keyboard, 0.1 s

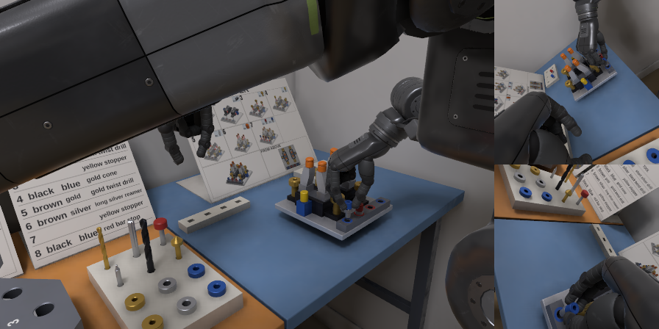R 183 325 627, 0 100 0, -98 0 18, 6, tips 15 35 124, 23 56 125, 5 55 126, -10 43 56, -22 42 51. L -96 175 523, 0 100 0, -73 0 -68, 14, tips 15 -26 124, 15 -67 126, 6 -43 74, -10 -40 66, -21 -39 59. Base. Camera 425, -2 36 93, 100 4 0

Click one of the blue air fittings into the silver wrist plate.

R> x6
